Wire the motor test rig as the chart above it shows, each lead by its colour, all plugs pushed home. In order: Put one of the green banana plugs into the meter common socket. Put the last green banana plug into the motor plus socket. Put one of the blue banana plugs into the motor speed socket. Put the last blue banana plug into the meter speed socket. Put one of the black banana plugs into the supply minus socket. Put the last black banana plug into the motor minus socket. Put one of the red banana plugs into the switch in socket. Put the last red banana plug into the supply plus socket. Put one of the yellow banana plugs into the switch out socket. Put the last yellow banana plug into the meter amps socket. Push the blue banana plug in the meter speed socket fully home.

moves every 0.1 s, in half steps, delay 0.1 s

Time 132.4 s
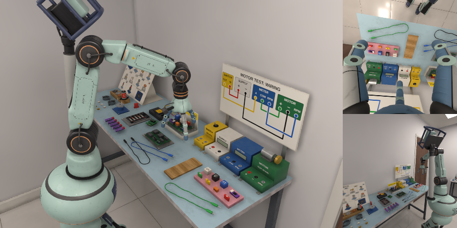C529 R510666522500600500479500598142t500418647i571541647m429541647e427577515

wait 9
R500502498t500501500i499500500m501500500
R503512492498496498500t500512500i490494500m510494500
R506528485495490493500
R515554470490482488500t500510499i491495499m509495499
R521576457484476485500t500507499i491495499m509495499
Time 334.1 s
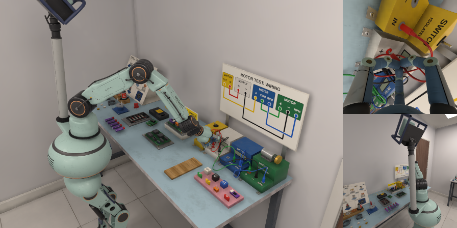C529 R558730590560568541557427538002t500493629i509503632m491503632e465621580

R499496497
R501498494
R502500489
R502502489
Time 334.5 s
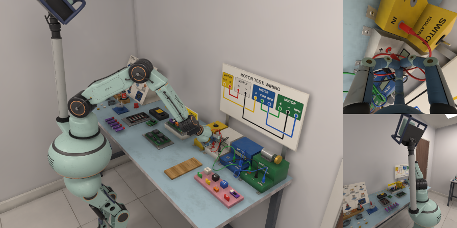C529 R558729589560568541557427538002t500493629i509503632m491503632e464621579

R502500489
R503500490
R503500490
R502500492
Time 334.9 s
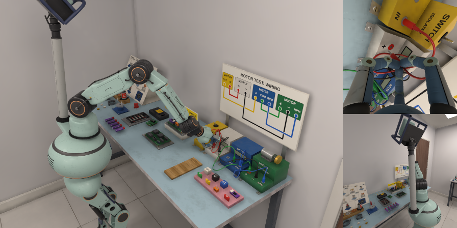C529 R558729586560568541557427538002t500493629i509503632m491503632e465622578

R500500496
R498500503
R498500508
R498500511
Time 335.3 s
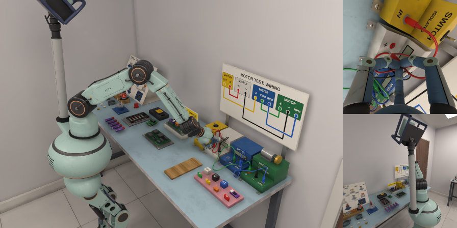C529 R558729586560568541557427538002t500493629i509503632m491503632e464622578

R497500512
R497500512
R498500511
R499500509
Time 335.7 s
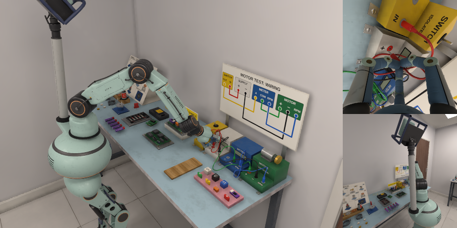C529 R558729589560568541557427538002t500493629i509503632m491503632e464621580

hold
R499500502
hold
R500502500
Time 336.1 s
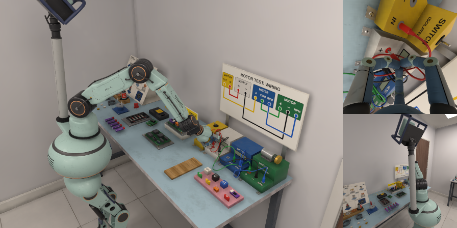C529 R558729590560568541557427538002t500493629i509503632m491503632e464621580

R500506500
R500506500
R500504500
hold
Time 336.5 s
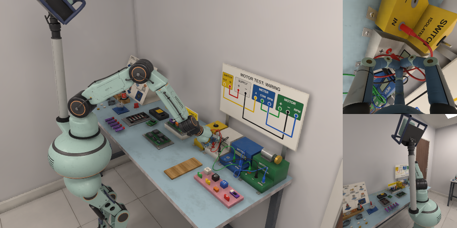C529 R558730590560568541557427538002t500493629i509503632m491503632e465622580

hold
hold
R500502500t500505497i487494490m513494490
R501502498t500510493i481491483m520491483
R501504498t500511492i479490481m521490481
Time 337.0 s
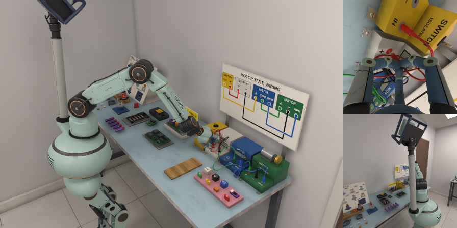C529 R558731590560568541557427538002t500493629i509503632m491503632e465622580

R501508498t500511492
R500510500t500510494i480490482m520490482
R500512500t500510493i479490481m521490481
R500516500t500511493i478489480m522489480
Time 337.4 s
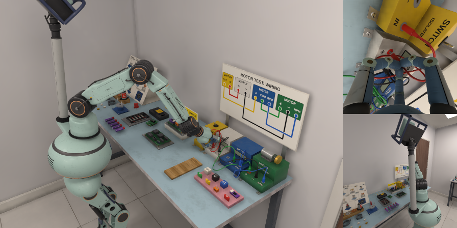C529 R558731589561568541556427538001t500494629i509504633m491504633e465623580

R502516501
R500516500
R500518500
R500522500m523487479
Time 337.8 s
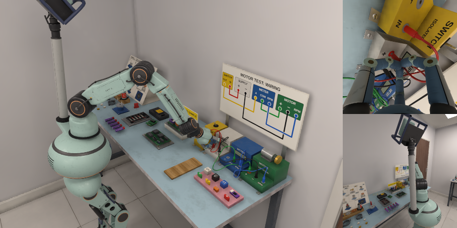C529 R558733589561568541556427538000t500496629i509505633m491505633e466624579

R500526500
R502524501
Ri477487479
Rt500510493
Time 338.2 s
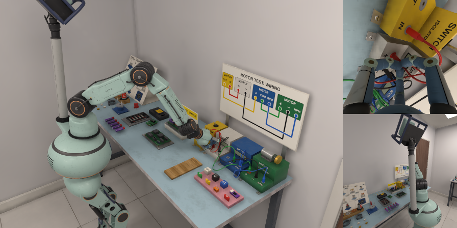C529 R558734589561568541556426538000t500496629i509505633m491505633e466625579

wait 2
R502510501t500509493i478487480m522487480
R500502500t500501497i486492487m514492487
Rt500490503i500500496m500500496
R500502500t500483505i509506499m491506499
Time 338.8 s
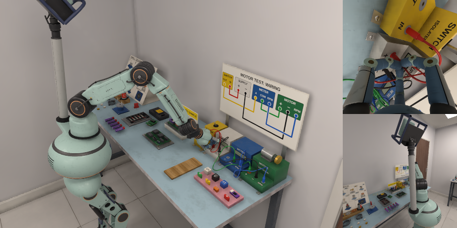C529 R558734589560568541556427538002t500493629i509504632m491504632e466624580

R496496495i510507500m490507500
R491486492t500490502m491506501
R480472486t500497500i504502501m496502501
R472454481t500500499i501501500
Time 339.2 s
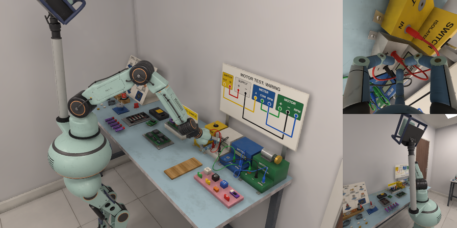C529 R555731588560568541557427538027t500479633i519510632m482511632e464621579

R467426478496498502500
R465402477494496506500i499500500m501500500
R463392483491494507500
R458390496491494507500
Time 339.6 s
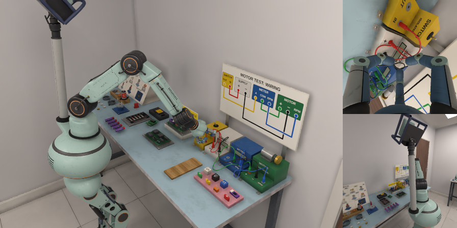C529 R548712583558572539558430542026t500479632i518511632m482511632e453606579

R449406528490492508500
R443424562489492510500
R440450590489492510500
R441474609490492508500
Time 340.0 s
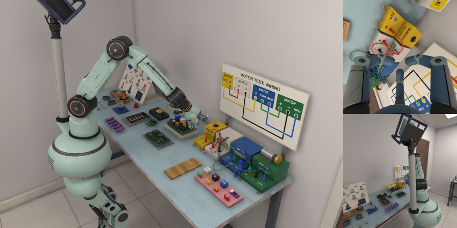C529 R536695595551578537559437550026t500479632i518511632m482511632e438592588

R442486614492494509500
R442486614493494508500
R442486614493492508500
R442488614492492509500
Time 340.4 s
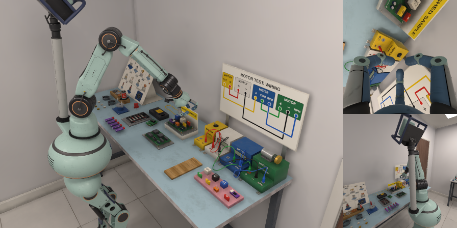C529 R523692620545582534560444557026t500479632i518511632m482511632e427585598

R442488614492494509500
R444486615493494508500
R443488617493492508500
R444490615495492509500
